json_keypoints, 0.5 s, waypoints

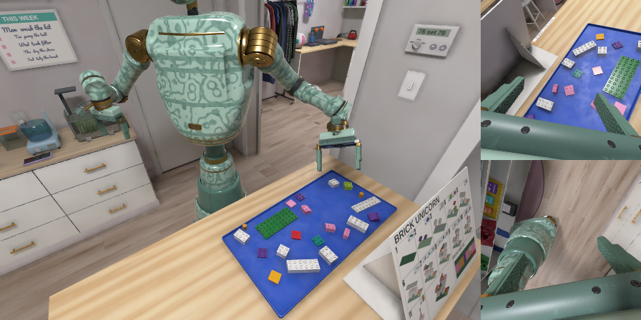R 238 -336 245, 0 0 -100, 0 -100 0, 110. L 190 539 226, 74 14 -65, -19 -89 -41, 110. Base. Camera 826 426 686, -76 -27 -60, -32 95 -3
{"right": {"points": [238.3, -335.8, 365.5, 238.5, -270.8, 245.5, 238.3, -400.8, 245.4]}, "left": {"points": [100.2, 523.0, 304.6, 176.9, 481.4, 199.7, 202.2, 597.4, 252.7]}, "base": [0.0, 0.0, 0.000]}

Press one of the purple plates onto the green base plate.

{"right": {"points": [238.4, -335.7, 364.8, 238.4, -270.7, 244.9, 238.4, -400.7, 244.8]}, "left": {"points": [82.6, 530.9, 306.2, 137.6, 496.7, 186.1, 183.2, 601.9, 247.3]}, "base": [0.2, 0.0, 0.000]}
